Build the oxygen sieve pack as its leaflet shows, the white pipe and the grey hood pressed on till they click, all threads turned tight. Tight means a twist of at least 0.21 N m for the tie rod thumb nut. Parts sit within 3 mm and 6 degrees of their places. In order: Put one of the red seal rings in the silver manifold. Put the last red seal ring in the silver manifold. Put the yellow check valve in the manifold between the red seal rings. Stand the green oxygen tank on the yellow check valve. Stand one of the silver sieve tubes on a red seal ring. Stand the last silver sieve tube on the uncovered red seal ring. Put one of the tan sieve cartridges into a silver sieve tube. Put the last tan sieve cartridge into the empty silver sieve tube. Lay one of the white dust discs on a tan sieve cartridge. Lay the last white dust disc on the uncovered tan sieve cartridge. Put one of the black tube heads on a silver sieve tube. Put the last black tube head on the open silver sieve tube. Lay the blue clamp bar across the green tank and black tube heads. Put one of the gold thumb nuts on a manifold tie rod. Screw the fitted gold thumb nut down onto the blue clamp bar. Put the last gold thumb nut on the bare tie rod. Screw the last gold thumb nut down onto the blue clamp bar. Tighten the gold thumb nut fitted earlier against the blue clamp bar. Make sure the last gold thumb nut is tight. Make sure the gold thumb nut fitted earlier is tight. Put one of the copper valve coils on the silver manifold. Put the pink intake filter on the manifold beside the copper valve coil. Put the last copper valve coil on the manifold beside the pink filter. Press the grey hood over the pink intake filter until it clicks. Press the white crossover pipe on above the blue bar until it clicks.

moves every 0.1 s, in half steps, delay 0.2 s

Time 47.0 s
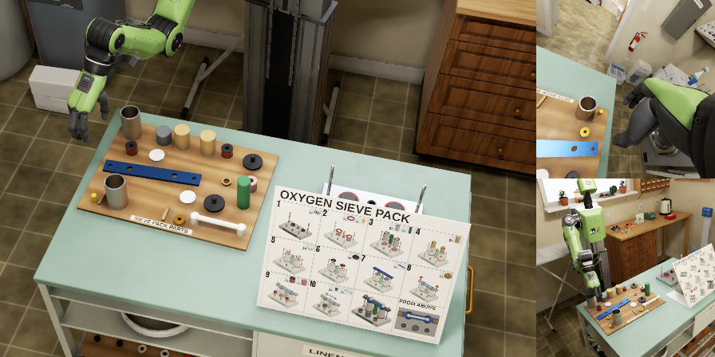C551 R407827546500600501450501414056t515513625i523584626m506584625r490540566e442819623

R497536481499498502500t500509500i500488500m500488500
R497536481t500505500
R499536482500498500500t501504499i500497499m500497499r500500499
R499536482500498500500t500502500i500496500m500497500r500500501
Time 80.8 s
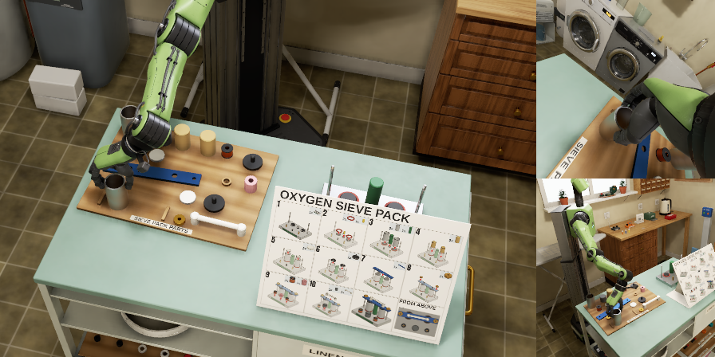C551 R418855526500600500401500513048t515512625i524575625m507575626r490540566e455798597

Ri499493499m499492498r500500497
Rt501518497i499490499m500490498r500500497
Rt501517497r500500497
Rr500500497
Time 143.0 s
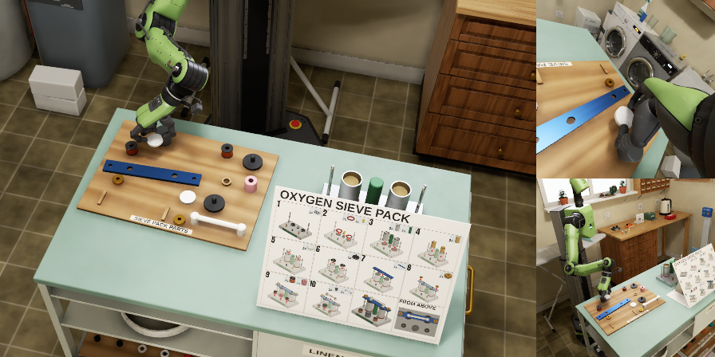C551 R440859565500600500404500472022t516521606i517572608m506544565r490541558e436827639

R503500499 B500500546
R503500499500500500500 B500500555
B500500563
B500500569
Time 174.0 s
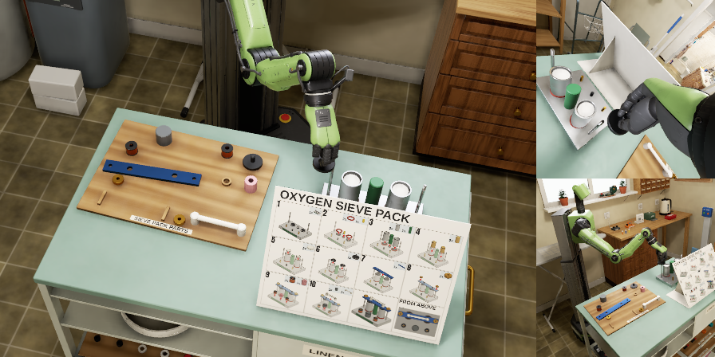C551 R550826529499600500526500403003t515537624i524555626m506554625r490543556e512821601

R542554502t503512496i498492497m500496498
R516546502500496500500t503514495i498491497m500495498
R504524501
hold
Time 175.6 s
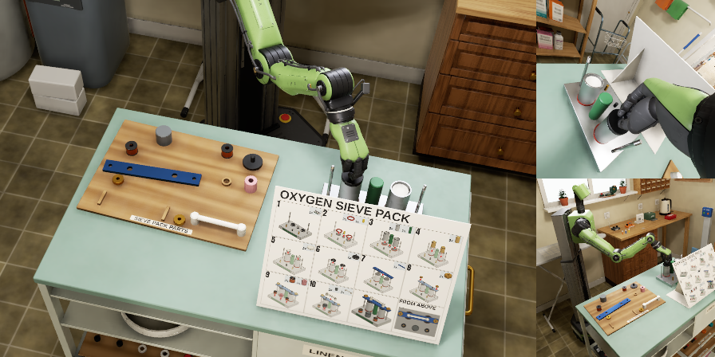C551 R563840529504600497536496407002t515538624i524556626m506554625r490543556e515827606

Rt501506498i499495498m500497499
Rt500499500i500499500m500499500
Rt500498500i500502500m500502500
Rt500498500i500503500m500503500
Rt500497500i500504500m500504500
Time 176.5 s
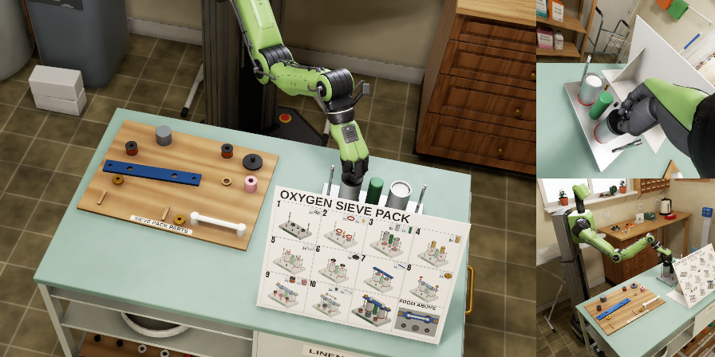C551 R563840529504600497536496407014t515532624i525562626m506561625r490542557e515827606

Rr500499505
Rr500499504
hold
Rr500500501
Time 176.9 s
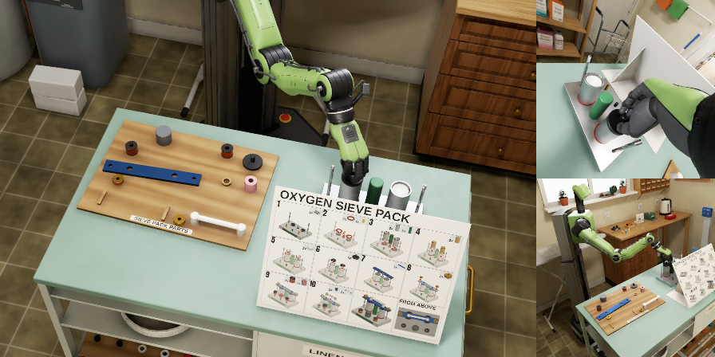C551 R563840529504600497536496407017t515531624i524563625m506563625r490541564e515827606

Rr500500501
hold
R497484501t500497500i500503500m500502500
R495458502
R475448514500506500500t500498500m500502500
R439462534502514501500
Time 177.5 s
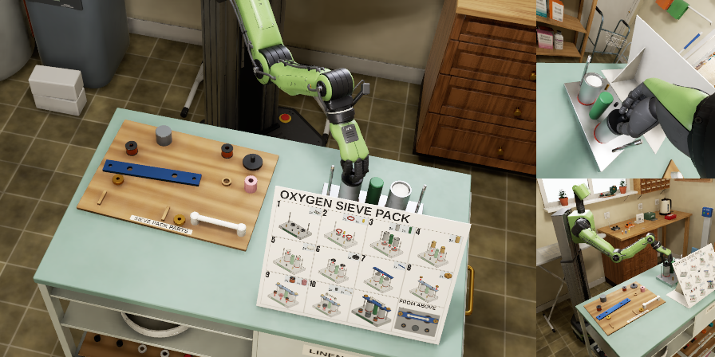C551 R563838529504600497536496407020t515529624i524564625m506564625r490540566e515826605

R412484549502522501500
R401502553502526501500
R403516554504528501500
R403524554503530503500
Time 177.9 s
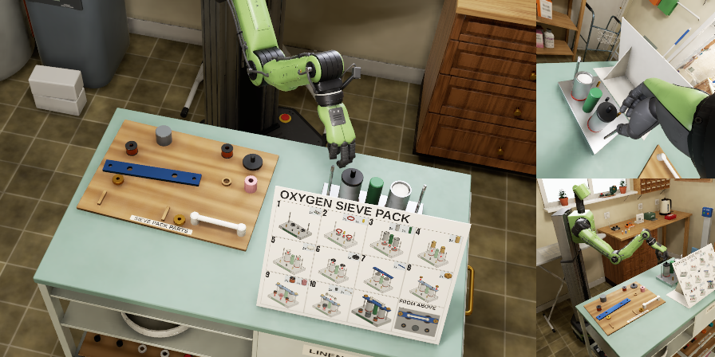C551 R549831536503600496525496403022t515528624i524566625m506565625r490540566e505832607

R403530554505534504500
R403534554506536502500
R406540551504538501500
R410546548504538501500
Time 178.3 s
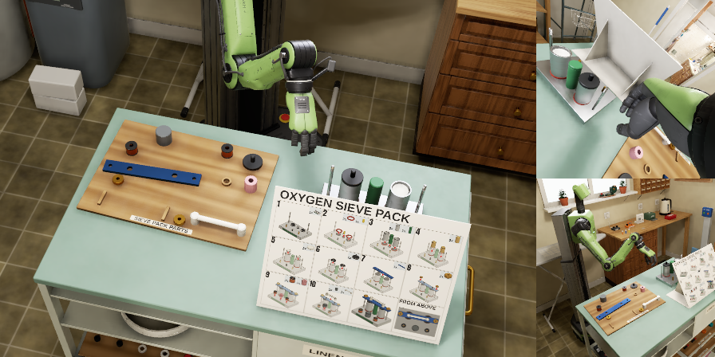C551 R529836547501600498502498400022t515528624i524566625m506565625r490540566e488840612

R415554546504538501500
R421564542502538501500
R435568534502528501500
R459564522502514501500
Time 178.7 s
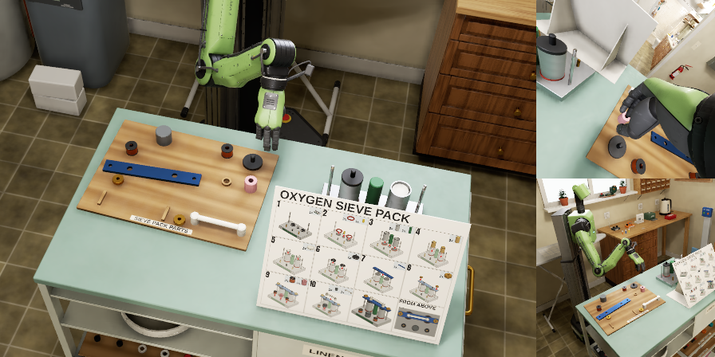C551 R511847557501600499475499403022t515528624i524566625m506565625r490540566e469844621

R478548511
R492524503502502501500
hold
R502500501500500500500
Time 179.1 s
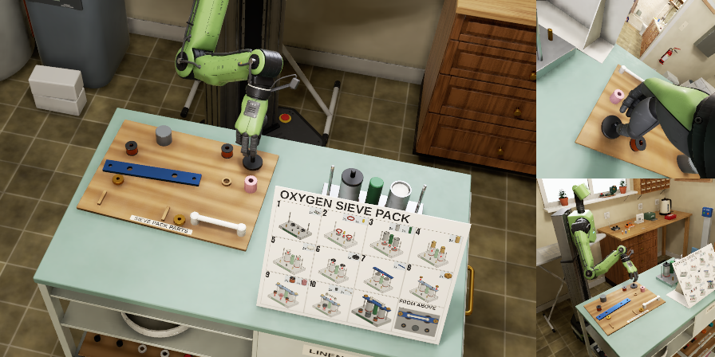C551 R503859561500600500465500406022t515528624i524566625m506565625r490540566e461845627

hold
hold
R500514500500496500500
R502530501500494500500
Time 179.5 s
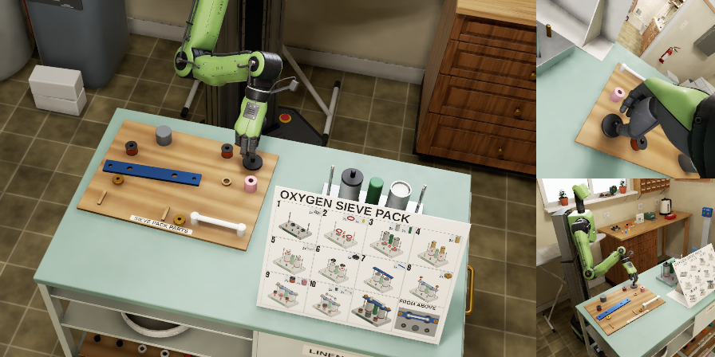C551 R503859562500600500465500406022t515528624i524566625m506565625r490540566e461846627

R500538500500492500500
R500534500500492500500
R500522500
hold
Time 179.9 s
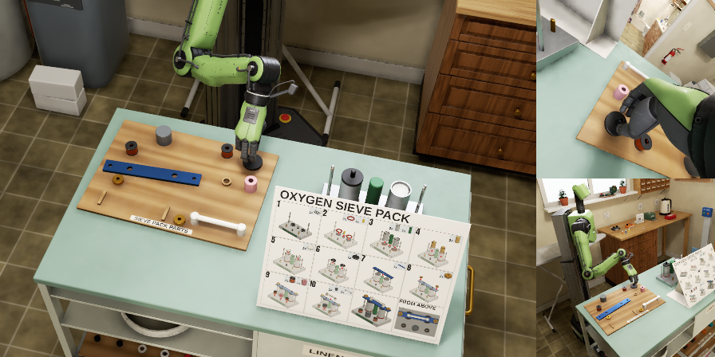C551 R503865561500600500469500405022t515528624i524566625m506565625r490540566e459847631

hold
hold
Rt500506500i500496500m500495500
hold
Rt500505500i500496500m500495500
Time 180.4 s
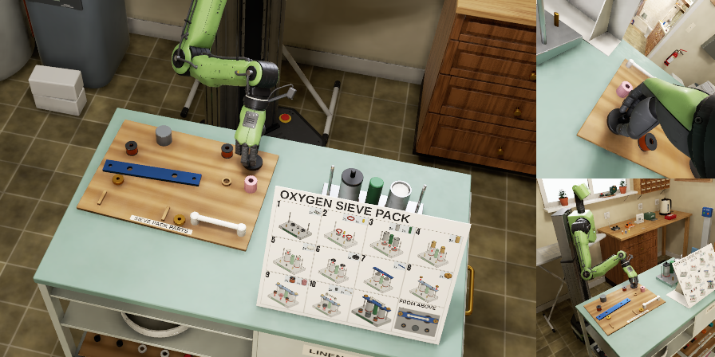C551 R503867562500600500470500405022t515528624i524566625m506565625r490540566e459847632

Rt500505500i500496500m500495500
Rt500504500i500496500m500495500
Rt500505500i500496500m500495500
Rt500503500i500495500m500495500
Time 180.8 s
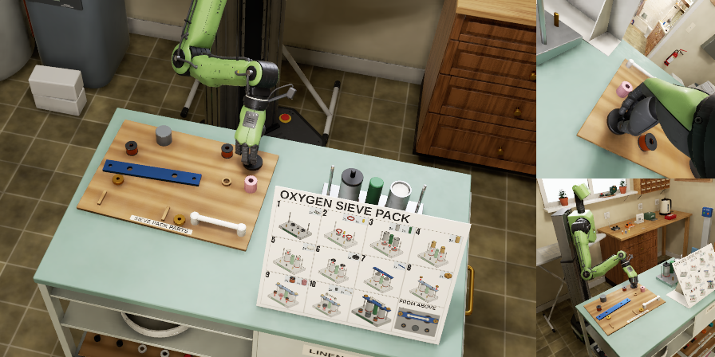C551 R503867561500600500470500405009t515536625i524560625m506558625r490540566e459847632

Rt500503499i500499500m500499499
Rt501509497i499497499m499497498r500500498
Rt501514495i498495498m499495497r500500497
Rt501514495i498493497m499494497r500500497
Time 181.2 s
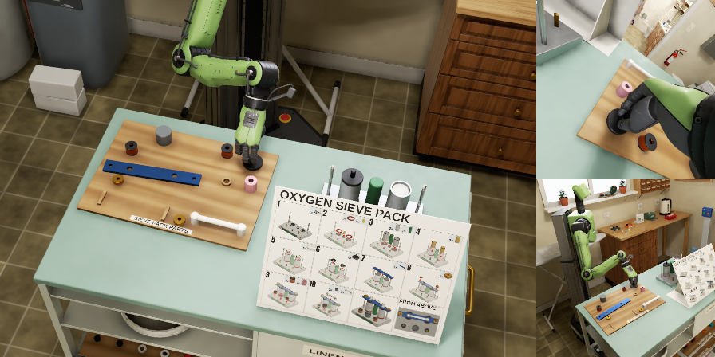C551 R503866561500600500470500405005t515537625i524558626m507556626r490540566e459847631

Rt501514495i498491497m500494498r500500497
Rr500500497
Rm500496498r500500497
Rr500500497
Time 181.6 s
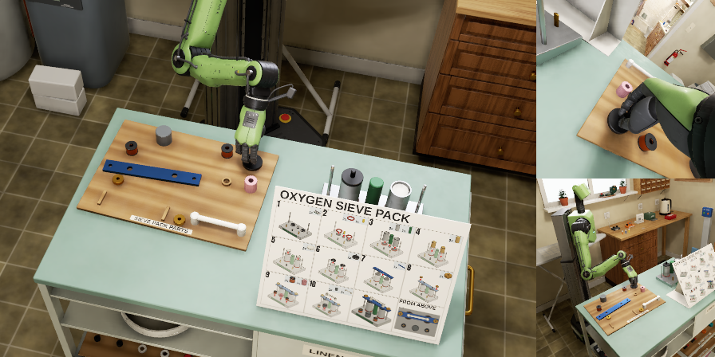C551 R503867561500600500470500405002t515539624i523558626m506553625r490540562e459847632

R502486501500502500500
R503460499500506500500r500501497
R513432494
R529412488500498500500
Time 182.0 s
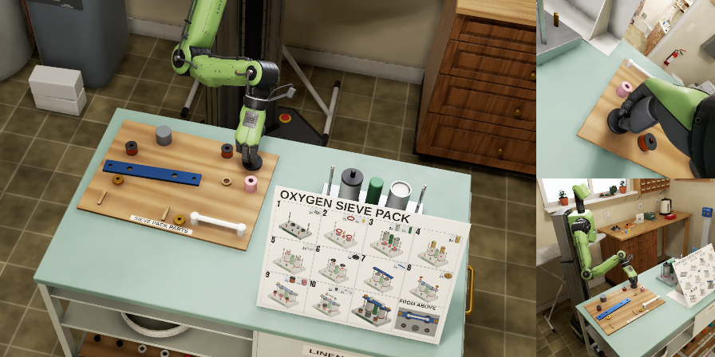C551 R503865562500600500469500405002t515539624i523558626m506553624r490540559e460846630

R545410479500486500500i499491496r500501499
R561418471498476499500
R572432466498468499500
R578440467500464500500
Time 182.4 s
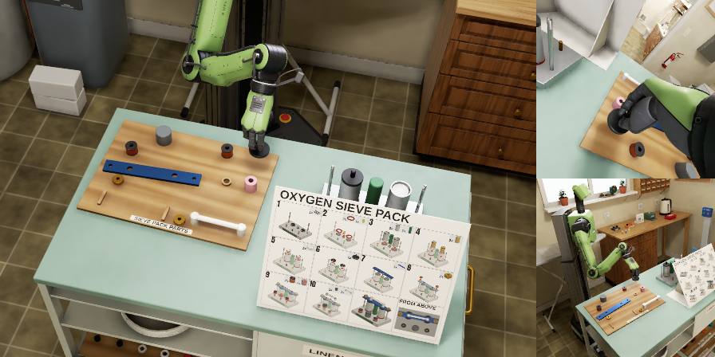C551 R510847558500600499474499403001t515539624i524558625m506553624r490542556e473843619

R582450466502462501500t502510497m500499500r500501499
R586456463502462501500t502508498i498492498m500500501
R592462459500464500500
R594466458498464499500t503509497i497491497m500498499
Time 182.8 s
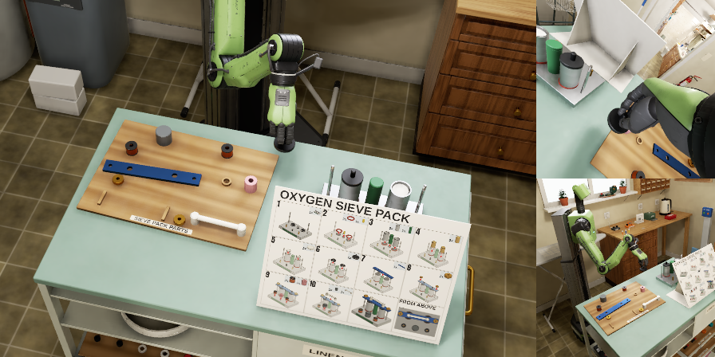C551 R526835551500600500500500400000t514540624i525558625m506552624r490543556e491838611

R597472457498466499500t503511496
R599476458498468499500t503512495i497490496m500497498
R601482457498470499500
R600488456498472499500i498489496m500498499
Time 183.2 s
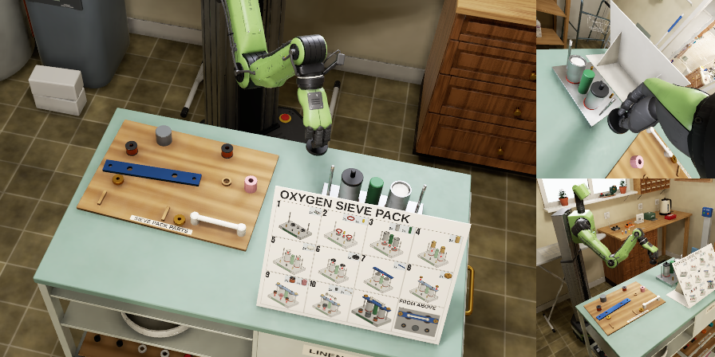C551 R546828542500600500526500403000t514540624i524559626m506552624r490543555e509829606

R597494457501476498500
R592498459501480498500
R584502463499482497500
R575508468499486497500
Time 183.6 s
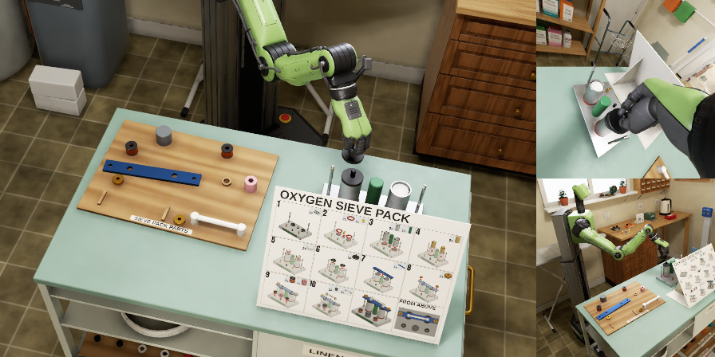C551 R567826533499600501544501410000t514540624i524558626m506552624r490543555e522817603

R568512471499488497500
R561516473499490497500
R551522475498492499500
R543528478499494497500
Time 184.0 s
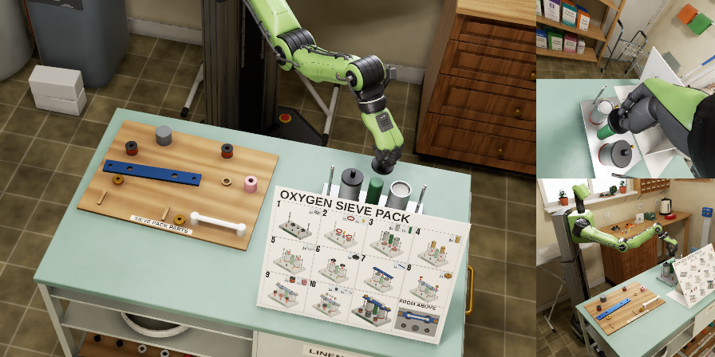C551 R582827526499600501554501416000t514540624i524558626m506552624r490543555e530804601

R535532484
R522536489499498497500t504512496i497489496m501499500
R511530494
R503516497t503510497i498490496m501500500
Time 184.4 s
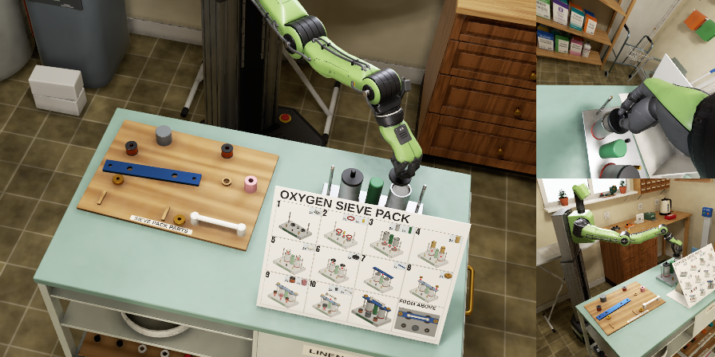C551 R591833523500600500557500418000t514540624i524558626m506552624r490543555e533795599

Rt503508498i499492497m500502501
hold
Ri498490497
Rt502507497
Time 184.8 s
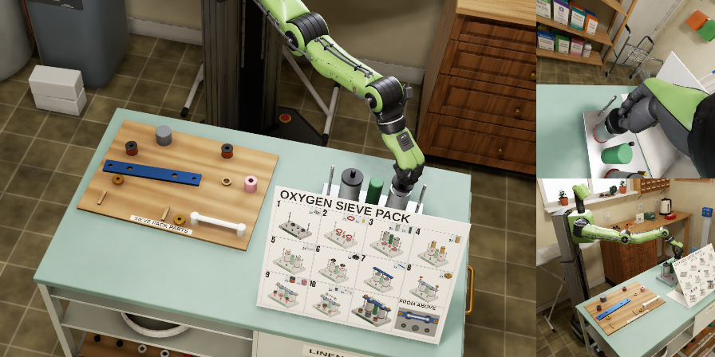C551 R592836522500600500557500418001t515540624i525559626m506553625r490543555e533795599

hold
hold
R501500498
hold
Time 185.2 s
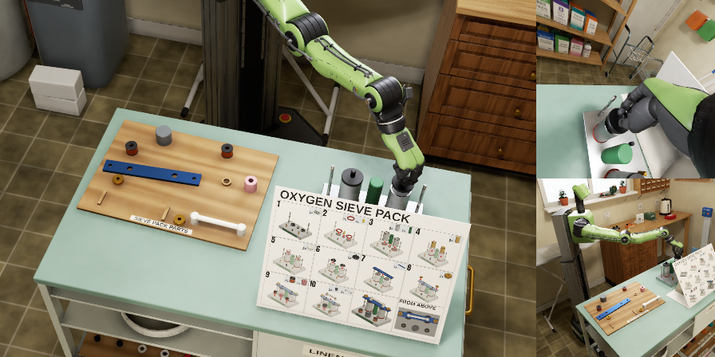C551 R592836522500600500557500418001t515540624i525558626m506553625r490543555e533795599

R500500500
hold
hold
R500500500
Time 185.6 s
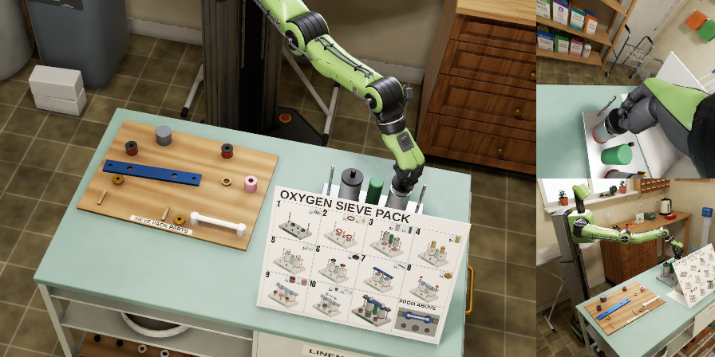C551 R592836522500600500557500418001t515540624i525558626m506553625r490543555e533794599

R498502499498500499500
R497502501499502497500
R497504501499502497500
R499504502497502497500
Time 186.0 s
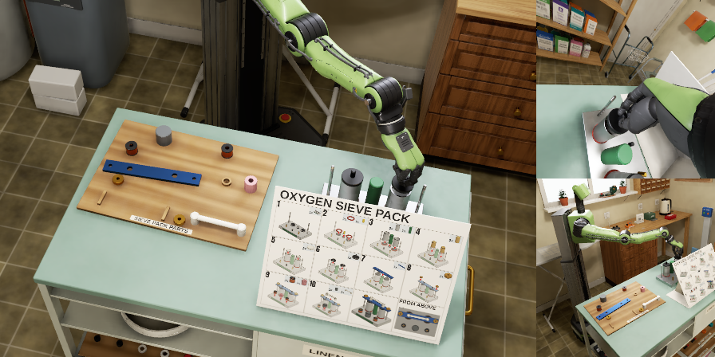C551 R592837522501600499557499418001t515540624i525558626m506553625r490543555e533796600

hold
R499502502497502497500
R500500500497502497500
R497504501497502497500
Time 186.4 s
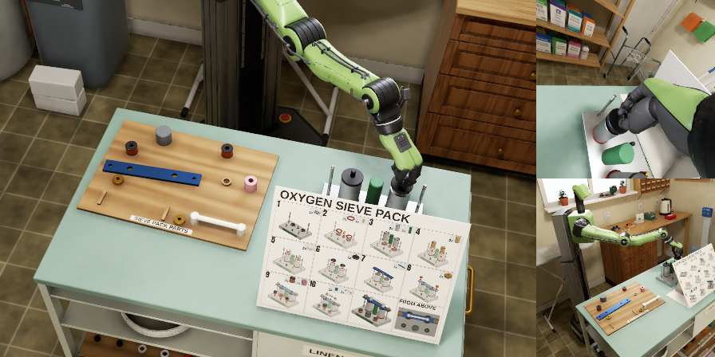C551 R592837522503600497556496417001t515540624i525558626m506553625r490543555e532800601

R497502501497502497500
R497506501497502497500
R497508501497502497500
R499514502
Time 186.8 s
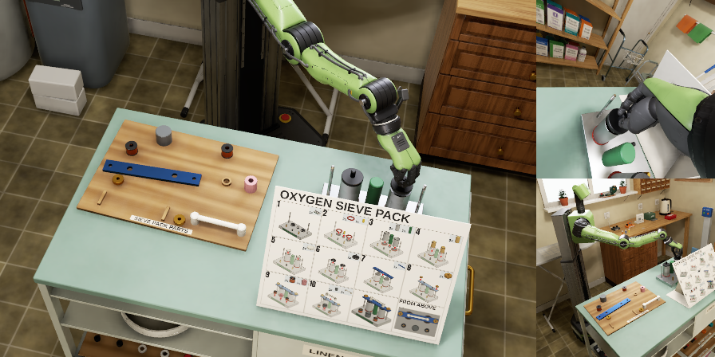C551 R591838522506600495554493416001t515540624i525558626m506553625r490543555e531804602

R500514500t503507498i497492497m501500500
R500510500
hold
hold
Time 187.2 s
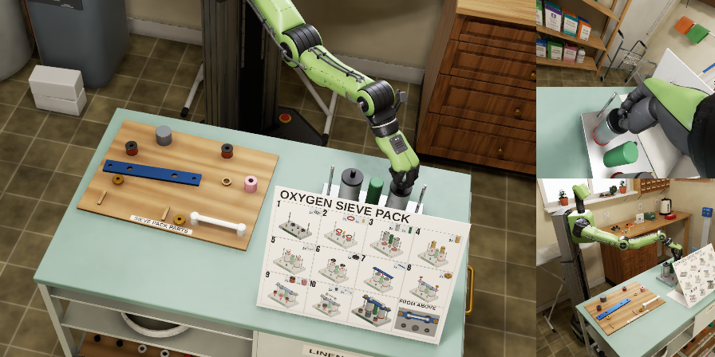C551 R591840522507600494554492416001t516539624i524559626m507552625r490543555e531806602

hold
Rt501504499i499495498
Rt499500500i500499500m500501500
Rt500498500i500501500m500502500
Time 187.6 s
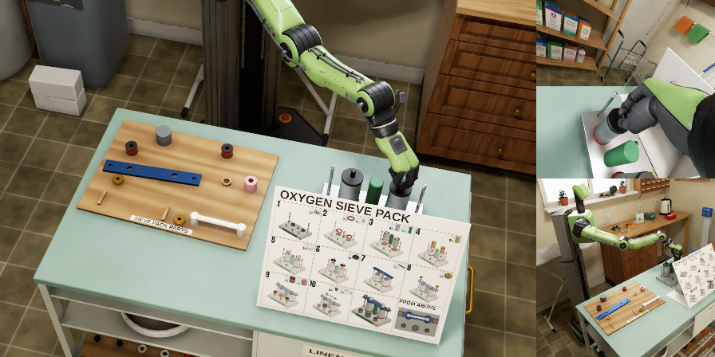C551 R591841522507600494554492416002t516539624i524559626m507552624r490543555e531806602

Rt500497500i500502500m500503500
Rt500496500i499503500m500505501
Rt500494500i499505499m500509501r500499503
Ri499503499m500508500r500499505
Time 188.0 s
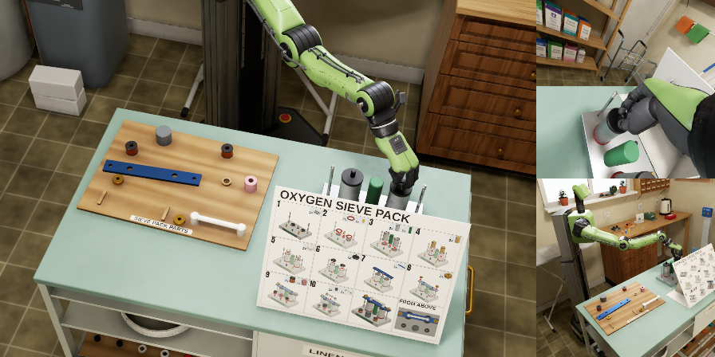C551 R591841522507600494554492416008t516536624i524562626m507555624r490543555e531806602

Rt499497500i500500499m500505500r500499506
Ri500498500r500499505
Rr500499505
R502488501r500499504
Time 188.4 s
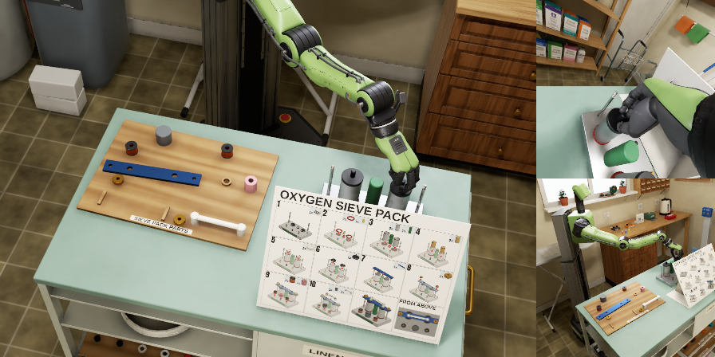C551 R591841522507600494554492416017t515532624i523564625m507563625r490542562e531806602

R502466501
R502438501
R500418500
R500406500
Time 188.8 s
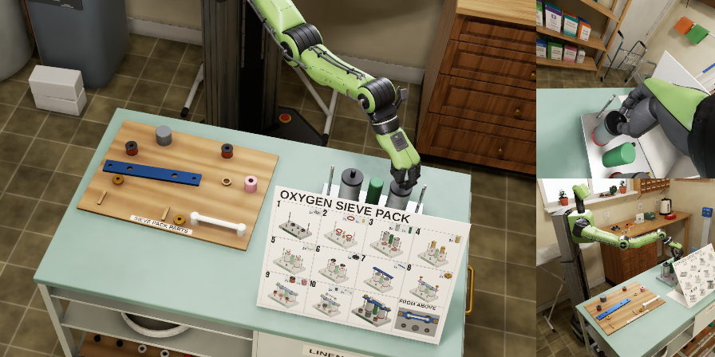C551 R591834522507600495554492416017t515531624i523563625m507563625r490541566e531804602

R500402500
R500402500500500500500
R500404500
R500412500
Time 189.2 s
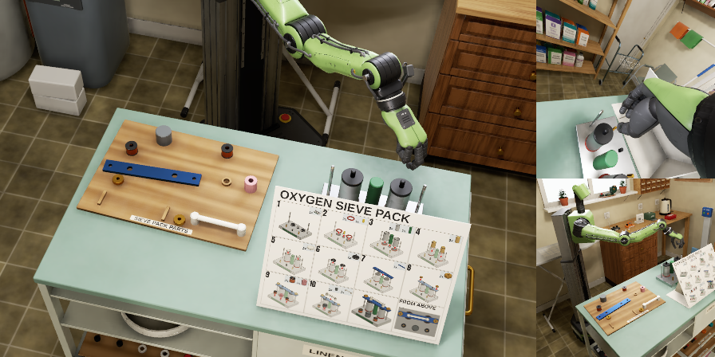C551 R591814522507600494554491416017t515531624i523563625m507563625r490541566e533794599

R500426500
R499450502
R500476500
hold
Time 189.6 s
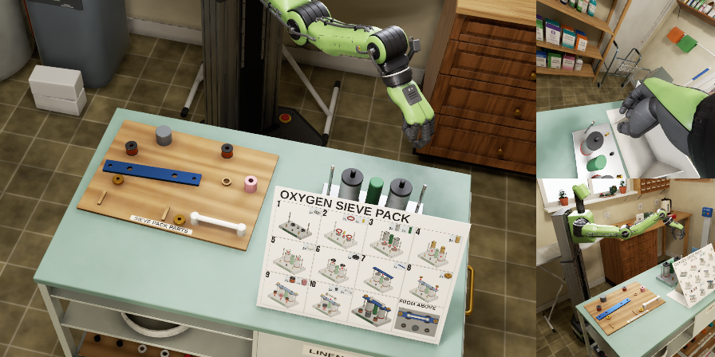C551 R591798522507600494554492416017t515531624i523563625m507563625r490541566e534783598

hold
hold
Rt500498501i500502501
Rt500489502i500512502m499494496
Rt500475502i498527502m498482477
